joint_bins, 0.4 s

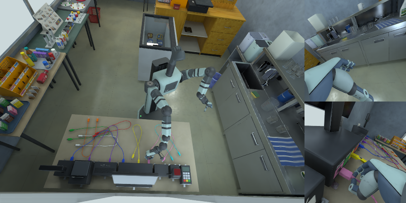R joints 99 -3 -31 58 19 -42 117, 596 -478 37, 35 -26 -90, -56 -83 2, 0, tips 12 31 90, 16 44 92, 5 38 53, -8 36 47. L joints 142 11 20 128 60 5 97, 461 314 134, 42 0 -91, 0 -100 0, 81, tips 13 10 103, 18 -89 104, 3 -89 105, -11 -90 102. Torso joints 689. Base. Camera 755 -703 1336, -43 35 -83, 48 87 12

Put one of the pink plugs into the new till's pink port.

120 132 125 110 127 118 126 0 128 128 128 128 128 128 128 128 128 128 128 128 127 128 128 127 128 128 127 255 128 128 128 128 128 128 128 128 128 128 128 128 128 128 128 128
